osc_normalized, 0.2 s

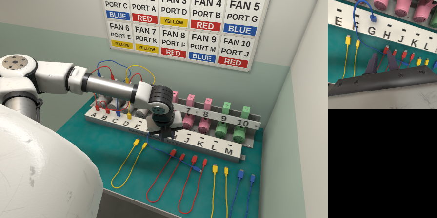R 680 -52 101, 28 3 -96, 49 -86 12, 27. Base. Camera 186 -260 691, 69 31 -65, 40 -92 -1

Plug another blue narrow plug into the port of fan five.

[-0.049, -0.194, -0.034, -0.424, 0.295, 0.381, 0.52, 0.000, 0.000, 0.000]
